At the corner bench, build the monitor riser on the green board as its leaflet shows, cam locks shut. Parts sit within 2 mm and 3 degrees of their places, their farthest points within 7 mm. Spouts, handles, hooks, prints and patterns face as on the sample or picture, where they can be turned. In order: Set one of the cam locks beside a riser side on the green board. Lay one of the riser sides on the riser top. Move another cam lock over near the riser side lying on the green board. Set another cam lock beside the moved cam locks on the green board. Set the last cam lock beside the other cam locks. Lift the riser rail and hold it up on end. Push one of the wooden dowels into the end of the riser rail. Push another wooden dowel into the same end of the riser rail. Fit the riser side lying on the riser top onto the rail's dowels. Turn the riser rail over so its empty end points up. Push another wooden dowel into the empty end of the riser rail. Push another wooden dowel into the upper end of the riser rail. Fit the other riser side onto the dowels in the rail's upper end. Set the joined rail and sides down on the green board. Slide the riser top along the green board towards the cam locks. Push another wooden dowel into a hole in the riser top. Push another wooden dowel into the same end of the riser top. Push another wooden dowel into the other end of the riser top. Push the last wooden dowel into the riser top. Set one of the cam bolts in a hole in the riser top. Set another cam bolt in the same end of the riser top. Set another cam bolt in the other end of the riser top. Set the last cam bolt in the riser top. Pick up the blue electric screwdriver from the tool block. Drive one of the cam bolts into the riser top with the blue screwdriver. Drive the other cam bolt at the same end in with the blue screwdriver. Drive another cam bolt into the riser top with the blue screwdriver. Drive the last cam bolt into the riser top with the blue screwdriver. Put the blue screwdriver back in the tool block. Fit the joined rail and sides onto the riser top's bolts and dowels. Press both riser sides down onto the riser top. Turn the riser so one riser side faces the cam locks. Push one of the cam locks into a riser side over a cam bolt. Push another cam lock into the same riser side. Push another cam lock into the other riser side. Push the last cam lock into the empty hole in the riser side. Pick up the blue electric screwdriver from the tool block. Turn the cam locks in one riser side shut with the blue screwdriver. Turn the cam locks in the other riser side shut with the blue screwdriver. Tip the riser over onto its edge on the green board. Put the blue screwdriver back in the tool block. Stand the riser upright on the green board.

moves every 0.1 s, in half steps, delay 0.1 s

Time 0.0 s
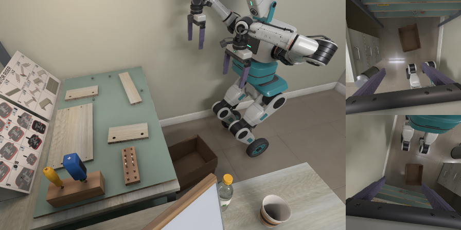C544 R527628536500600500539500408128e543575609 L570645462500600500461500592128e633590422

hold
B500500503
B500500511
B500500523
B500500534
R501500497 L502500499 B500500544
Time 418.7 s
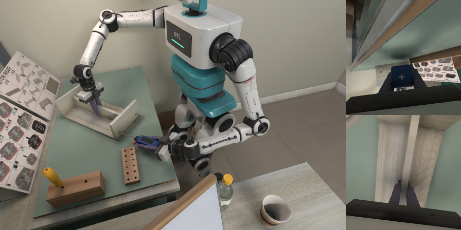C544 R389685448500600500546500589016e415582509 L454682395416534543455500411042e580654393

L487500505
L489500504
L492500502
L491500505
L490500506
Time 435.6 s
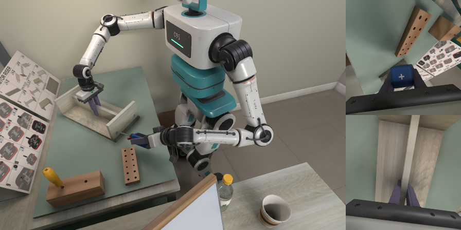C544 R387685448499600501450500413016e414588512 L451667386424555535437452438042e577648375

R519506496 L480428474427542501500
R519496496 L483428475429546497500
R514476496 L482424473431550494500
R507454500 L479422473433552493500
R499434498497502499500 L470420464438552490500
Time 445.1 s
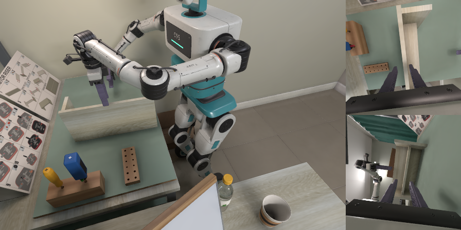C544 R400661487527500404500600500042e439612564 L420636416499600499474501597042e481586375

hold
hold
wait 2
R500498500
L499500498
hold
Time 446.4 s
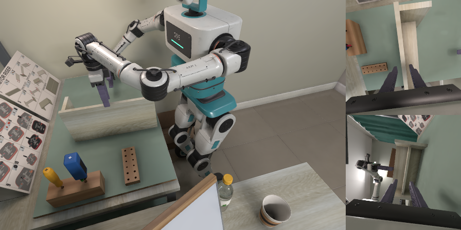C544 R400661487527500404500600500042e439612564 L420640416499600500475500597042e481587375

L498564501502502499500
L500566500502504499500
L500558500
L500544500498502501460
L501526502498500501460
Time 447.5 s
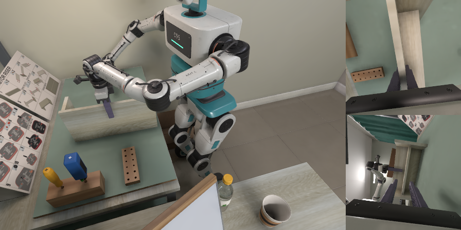C544 R400661487527500404500600500042e439612564 L420659416500600500478500597016e482598375

L500492500
L500478500
L500462500e498472497
R502498499 L498440501501502502500e496466498
L495418503501504506500e502466492
L493412500499510514500e504462484
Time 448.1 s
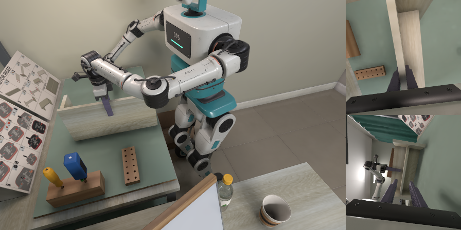C544 R400661487527500404500600500042e439612564 L420653416501600499478501598016e482595376

L487412498498518520500e505454481
L486414496494522522500
L485410497493524523500
L484412496491524524500
L482418497489524525500
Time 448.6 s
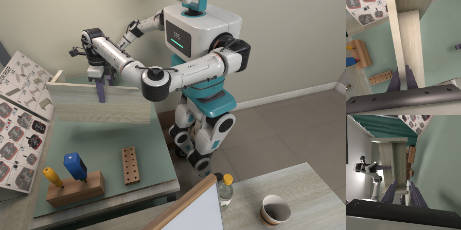C544 R400661486527500404500600500042e438612564 L417632415483598494495505600016e483584371

L479438496486526527500
L475458494483528531500
L473474493480530530500
L472480491478528529500
L473484493475526529500e516492479
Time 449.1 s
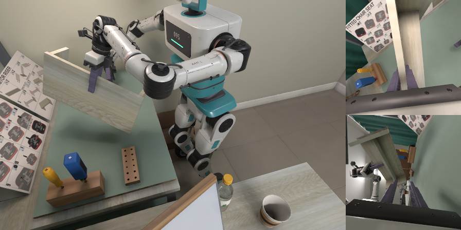C544 R400661486527500404500600500042e438612564 L410619413455588487520524595016e487579366

L473484493473526530500
L473482493471526529500
L473482493468524528500
L473482490466520529500
L473480490464518530500
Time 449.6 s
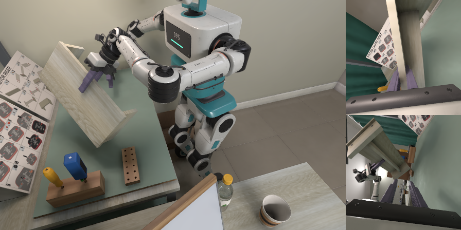C544 R400661486527500404500600500042e439612564 L400618411427565479533560573016e490579361

L474478492463516531500
L477480493462516529500e500500500
L478492494463512528500e496502505
L483506494467508526500
L487530494473506521500
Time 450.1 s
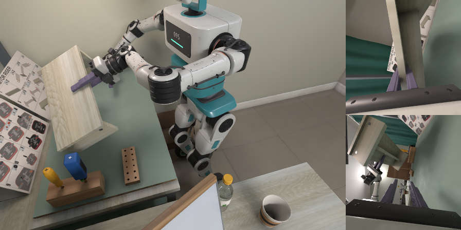C544 R400661486527500404500600500042e438612564 L394617409411538475525586544016e490579361

L491548496478504518500
L495560499480502517500
L495562499480502517500e486554524
L495564499480502517500e487550526
L495564499480502517500e488552530
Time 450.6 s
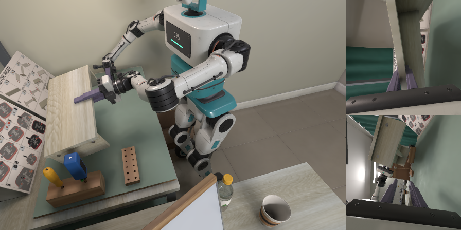C544 R400661486527500404500600500042e439612564 L390633408406520473515596522016e488591365

L496562498480500517500e490558534
L496558498480500517500e492560537
L497552499481500516500e494556538
L498542501486500513500e497548534
L501530502493500511500e507544519
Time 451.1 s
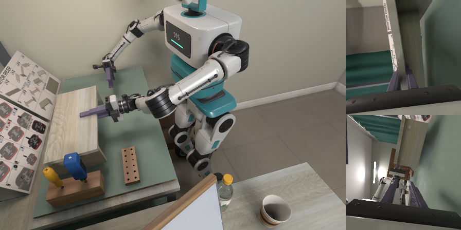C544 R400661486527500404500600501042e439612564 L389654407404506473505600504016e485606374

L502520499e512546512
L502516499
L502512499
L502506503497500506500
L502504503
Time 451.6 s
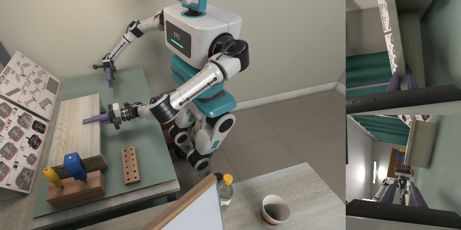C544 R400661486527500404500600500042e439612564 L389663407404503472503600501016e487615377

hold
hold
hold
L500496500500500500500
hold
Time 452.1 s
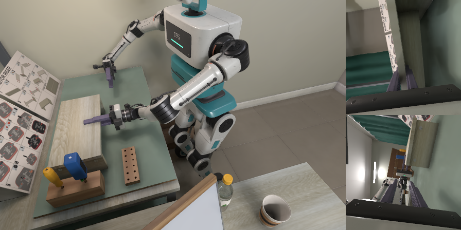C544 R400661487527500404500600500042e439612564 L389664407404500472500600500016e488616378

hold
hold
R497498515 L501500502500500500526
R494498529
R491500533
R492500530 L503504501
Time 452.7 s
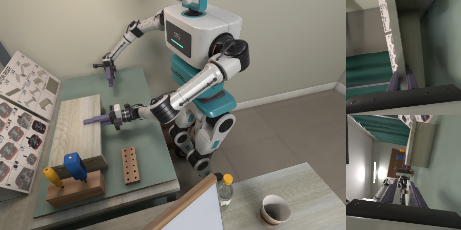C544 R400660490527500404500600500042e439612564 L389663407404500472500600500026e487617378

R494500517 L513508502
R499500505 L524508505500502500500
L541504511
L558502517
L569500520
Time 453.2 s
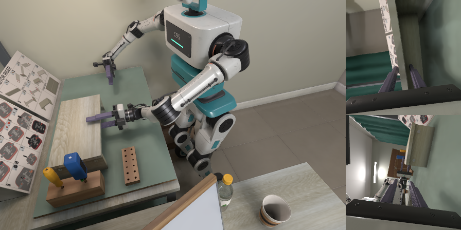C544 R398661494527500404500600500042e438613564 L394664409404500473500600500042e489617376

L572500520e524522481
L572500520e529530483
L572500520e539540484
L571498519e546548484
L571500519e551552489
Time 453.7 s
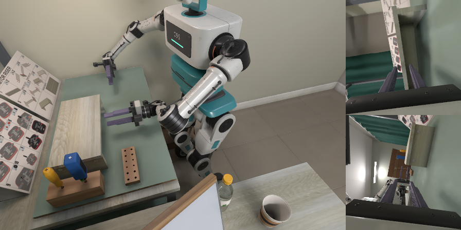C544 R399661494527500404500600500042e438613564 L414664414404501473501600500042e496624371

L569500520e553550492
L564498518e554546496
L548498514e543534498
L530500508e528522500
L514500504
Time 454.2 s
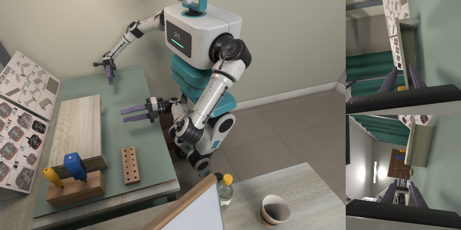C544 R399660494527500404500600500042e438613564 L432664419404501473500600500042e510636369

L503500501
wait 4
L501500502
hold
hold
hold
R499500498
R493498492497504502500
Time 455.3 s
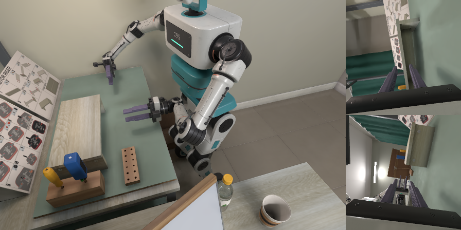C544 R399661494527500404500600500042e438613564 L433664420404500473500600500042e512638369

R482492481494508506500
R469488467491514508500
R458482455485520511500
R446476448484528512500
R434468446481534511500
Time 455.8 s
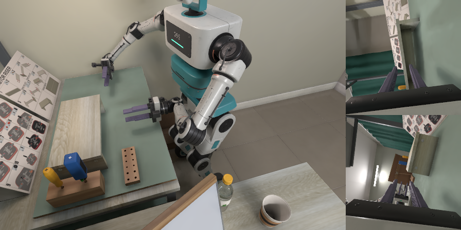C544 R392658487517494402494600493042e438615562 L433664420404500473500600500042e512638369

R422462446479540512500e513526495
R412458452480546509500e516530495
R404456463481550504500e517528497
R398456476483554498500e517528497
R397462491484556493500e521530497
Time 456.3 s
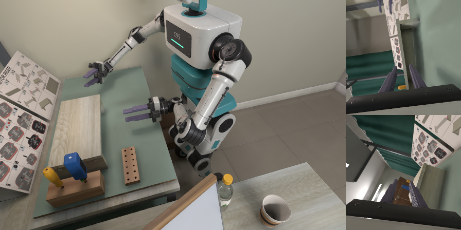C544 R370647473480476405480596480042e441621561 L433664420404500473500600500042e512638369

R400472507486556485500e524532498
R407486520490554478500e529534497
R420500530493548472500e532534500
R436512537494542466500
R455522538497534463500
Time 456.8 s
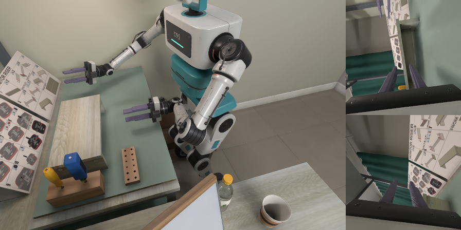C544 R344641475434474430485597479042e448630560 L433664420404500473500600500042e512638369

R475530536498524462500
R493532532500516461500
R511530526501506462500
R526524520500498465500e539518507
R536516514499494470500e540520502
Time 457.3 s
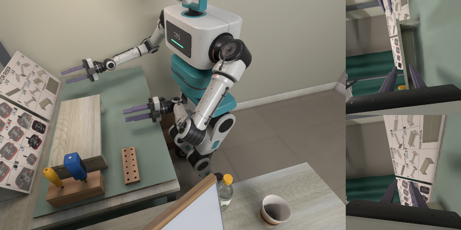C544 R339648484417502445516596479042e459638560 L433664420404500473500600500042e512638369

R545510506500488477500e540518502
R549502504501486481500e535512505
R550496503500484484500e533510504
R549490504500484488500e530508503
R545488502500486493500e525506504
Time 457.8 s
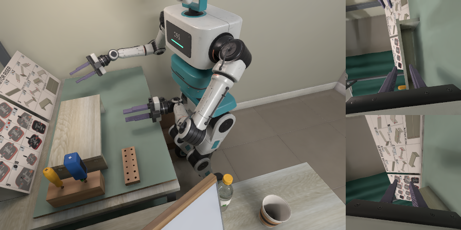C544 R351650487425520436539590482042e469642562 L433664420404500473500600500042e512638369

R539490500500488496500e521504504
R531492501499490498500e515504503
R520494502499492498500e510502501
R509496499e503502498
hold
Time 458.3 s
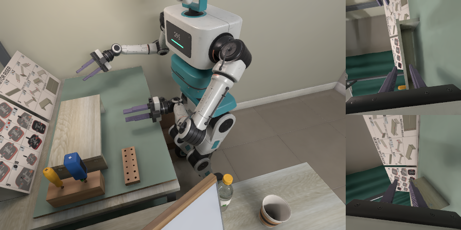C544 R361648488434523429545588487042e475643563 L433664420404500473500600500042e512638369

R500500500
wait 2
B500500497
B500500485
B500500468
R499500503 L499500503 B500500452
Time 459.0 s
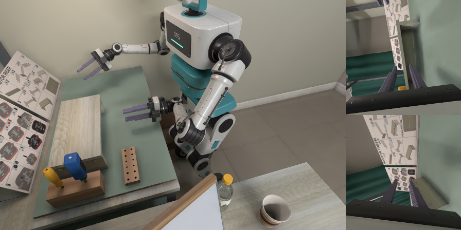C544 R362647490433523430545588486042e477644563 L432664422403500475500600500042e510638369

R500500504 B500500443
L499500503 B500500441
B500500447
B500500460
R499500498 B500500478
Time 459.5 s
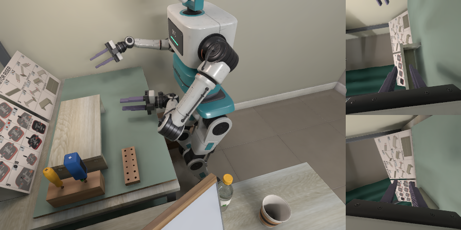C544 R371648528419523446541588477042e500644574 L425664445400500496500600500042e488638378

R498500497 L501500497 B498500494
R498500497 L500500496 B491500501
B480500502
B470500500
B461500500
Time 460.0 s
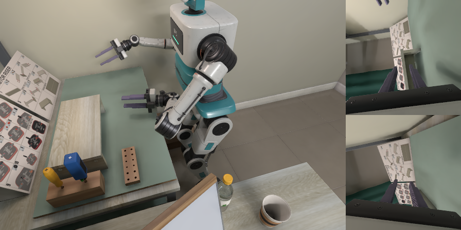C544 R375648532418523448540588476042e505644575 L428664448400500499500600500042e491638379

B453500500
R502498499 B446500499
B441500499
B437500499
B435500500
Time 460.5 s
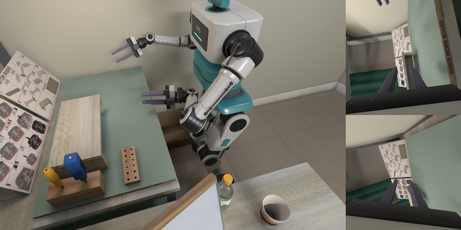C544 R405647540418523448540588476042e539644583 L458664456400500499500600500042e524638387

B434500500
B435500499
B438500499
B442500499
B448500500
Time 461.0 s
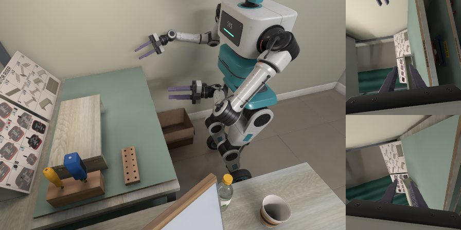C544 R438647548418523448540588476042e567644590 L489664464400500499500600500042e552638394

B454500500
B462500500
B471500500
B481500500
B492500500
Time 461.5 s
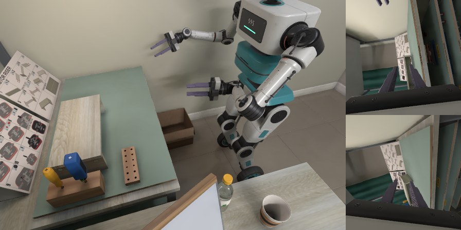C544 R461647554418523448540588475042e590644596 L513664470400500499500600500042e575638400

B498500503
B498500512
B494500523
R502498499 B491500534
L502500499 B488500544
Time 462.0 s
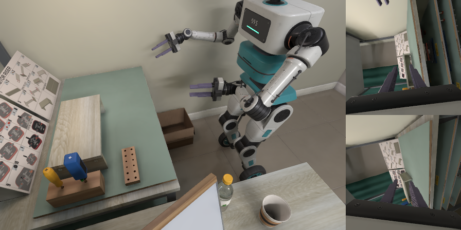C544 R461647547420523444541588478042e587644595 L517664465400500494500600500042e585638398

R499500498 B486499553
L502500499 B484499560
R499500498 B482499566
L502500499500498500500 B481499571
R502498499500498500500 B481499575
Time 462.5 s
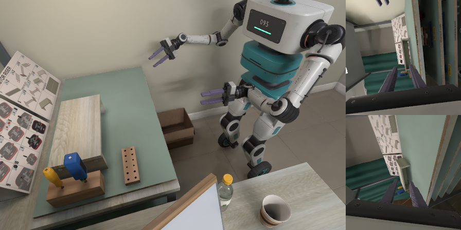C544 R460648516433523429545588486042e576644589 L532664447403500475500600500042e609638395

B481499577
R500500500 B480498576
B480498575
B482499572
B483499567
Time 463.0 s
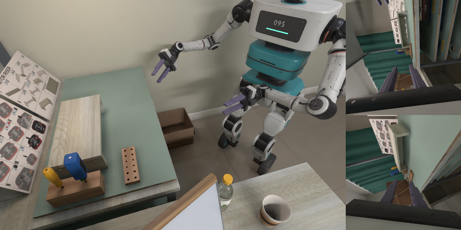C544 R471647471457523413547588500042e559644575 L559664427415500447500600500042e648638400

B484499561
R499500503 B486499553
L498500501 B489500545
B491500535
R498500501 B494500525
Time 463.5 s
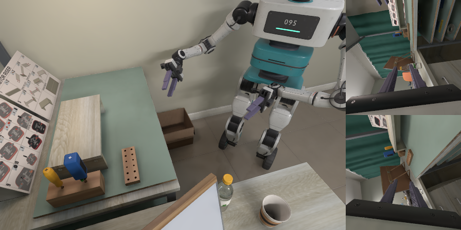C544 R487647441478523405546588511042e550644562 L583664417429500429500600500042e676638411

R499500503 B497500514
R498500504500502500500 L497500499500502500500
hold
R500500500 L500500500500500500500
hold
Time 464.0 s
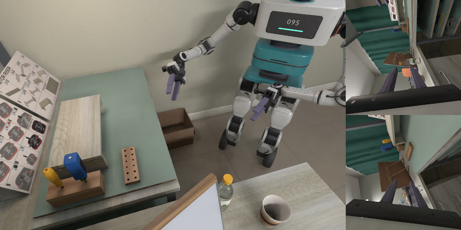C544 R491647435481523404545588512042e548643559 L588664415432500427500600500042e681638413

hold
R502514511502502499540 L489492497505498501500
R502534524505504497540 L478482494511496503500
R504560542509506495540 L459466489520494502500
R505584560513508495540 L441452481528490504500
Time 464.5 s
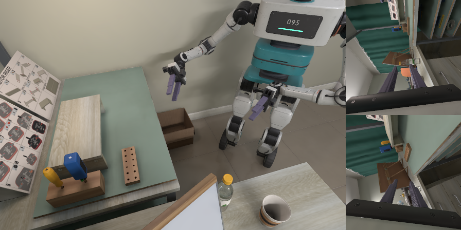C544 R491651438480525405546588513042e550644560 L585662415433502425499600504042e680638414

R506598570517510493540 L428442480534486506500
R506604573517510493540 L423438480536484507500e431484513
R502604575517512493540 L428440480535484508500e428480516
R499604577517512490500 L436448482529484506500e433482521
R493602578518512492500 L453462488519488505500
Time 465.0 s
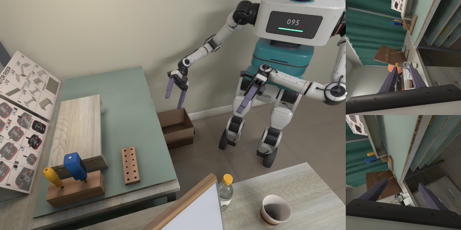C544 R492677456474539412553582521120e562644570 L566647409443523421491594534042e664634416

R484602579517512493500 L473478493512494505500
R479600582517514493500 L488488495505498501500
R479598582518514492500
R477596583518514492500
R478596585519514493500
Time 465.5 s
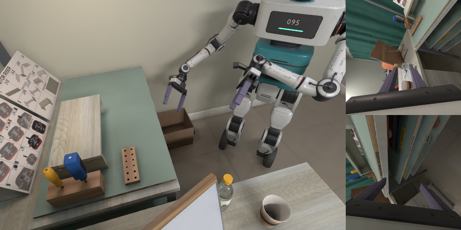C544 R488705479467555423562574526120e568644573 L559641407447531421486589544042e656632419

R480594588519514493500
R480590593519516493500
R481588594519516493500
R482588596519516493500
R486584599519518493500
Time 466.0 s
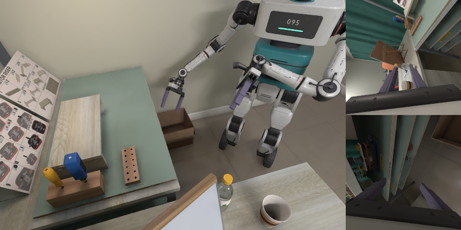C544 R482734506462571441572563529120e567647569 L559641407447530421486589543042e656632419

R492582602519518493500
R502578603519518493500
R509574606520518495500
R510570605519516496500
R510564596518516494500
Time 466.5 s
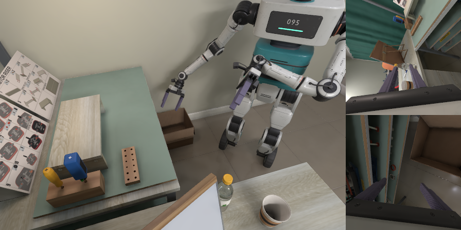C544 R481753532458581459579555527120e566649565 L559641407447530421486589543042e656632419

R508548569514512496500
R505528544509508499500
R503514521
R500506507
R498502501502500499500
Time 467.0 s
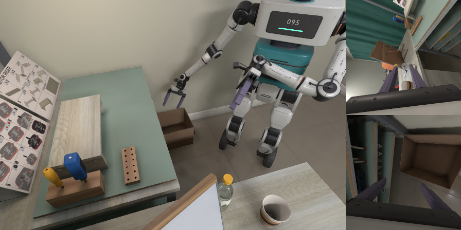C544 R483764549457585471583551525120e561651558 L559641407447530421486589543042e656632419

hold
hold
hold
R500504500e500502504 L500504500
R500510500e500510504 L500510500e498510501
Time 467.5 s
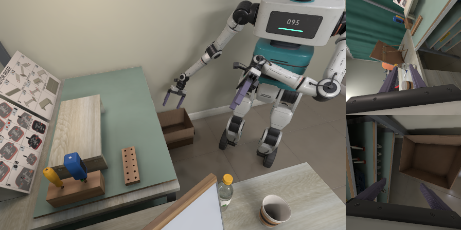C544 R483765549457586471583550525120e561650558 L559641407447530421486589543042e656632419

R500516500e501518502 L500518500e498518501
R500524500e501524502 L500524500e498524501
R500532500e501532502 L500532500e500532500
R498538501e500538500 L500538500e500538500
R500544500e497542495 L500542500e500542500
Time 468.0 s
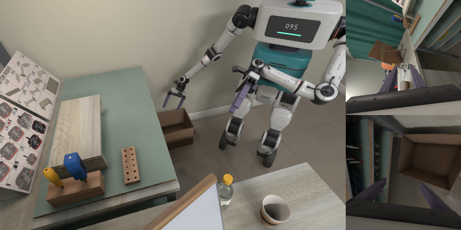C544 R483770549457586471583550525120e561656558 L559647407447530421486589543042e656637419

R500550500e489544485 L500548500e501544502
R500552500e484542481 L500552500e501544502
R498544501e493540492 L500546500e501542502
R498542501e498540497 L500542500e501542502
R501542502e500542500 L500540500e500542500
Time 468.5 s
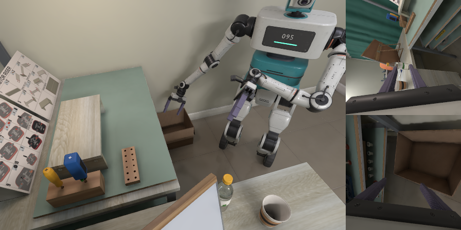C544 R483783549457586471583550525120e559668555 L559660407447530421486589543042e657649419

R500540500e501542502 L500542500e500540500
R500542500e499540498 L500540500e500540500
R500540500e502540503 L500538500e500540500
R500540500e502540503 L500540500e500540500
R500540500e504540502 L500540500e500540500
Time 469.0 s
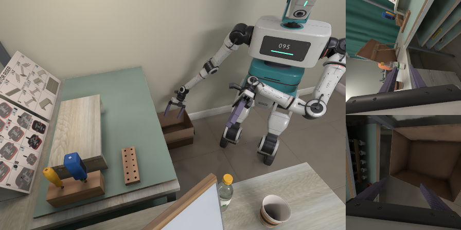C544 R483795549457586471583550525120e559679555 L559671407447530421486589543042e657661419

R500542500e500542500 L500542500e500542500
R500544500e497542495 L500544500e500542500
R500542500e499542498 L500542500e500540500
R500538500e505540504 L500538500e500540500
R500538500e506540506 L500536500e498540501
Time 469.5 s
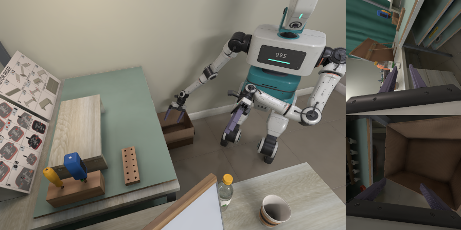C544 R483807549457586471583550525120e558691555 L559683407447530421486589543042e657673419

R500542500e500540500 L500542500e500542500
R500544500e494542494 L500544500e500542500
R500540500e499540498 L500542500e500540500
R500538500e502540503 L500538500e500540500
R500540500e500540500 L500540500e500540500
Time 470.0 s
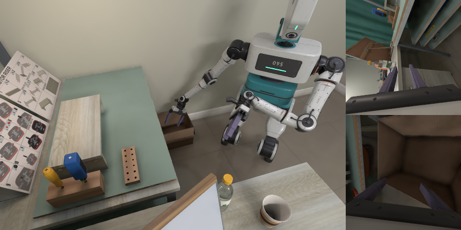C544 R483818549457586471583550525120e559702555 L559694407447530421486589543042e657684419

R500540500e501540502 L500540500e500540500
R500540500e501540502 L500540500e500540500
R501540502e500540500 L500540500e500540500
R500540500e499540498 L500540500e500540500
R500540500e500540500 L500538500e500540500
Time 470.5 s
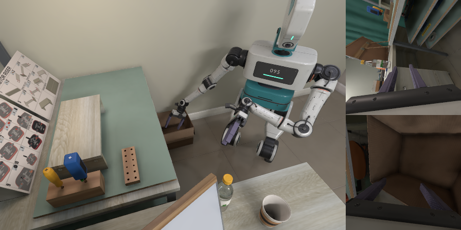C544 R483829549457586471583550525120e559713556 L559705407447530421486589543042e657695419

R500540500e500540500 L500540500e500540500
R500538500e502540503 L500538500e498538501
R500540500e500540500 L500540500e500540500
R500542500e500540500 L500540500e500540500
R500540500e501542502 L500540500e500540500
